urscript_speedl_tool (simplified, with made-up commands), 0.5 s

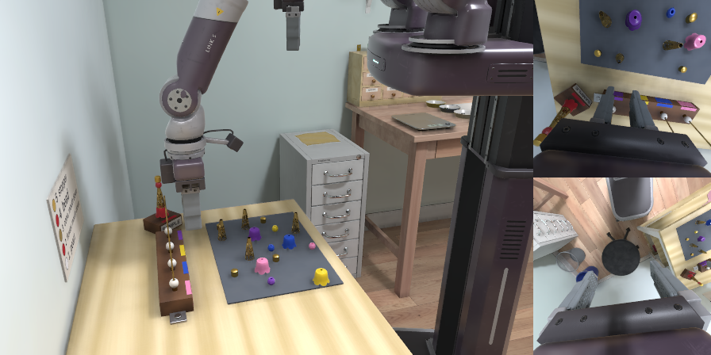R 63 100 1118, 0 100 0, -9 0 -100, 94. L -143 367 721, 0 100 0, 24 0 -97, 30. Base. Camera 431, -1 37 93, 100 2 0

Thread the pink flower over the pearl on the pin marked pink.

right: speedl(in_tool([0.000, 0.001, 0.000, 0.00, 0.00, 0.00]), a=5)
right: rq_move(0)
left: speedl(in_tool([0.148, 0.150, -0.003, 0.00, 0.00, 0.24]), a=5)
left: rq_move(175)
set_base([0.000, 0.000, 0.000])
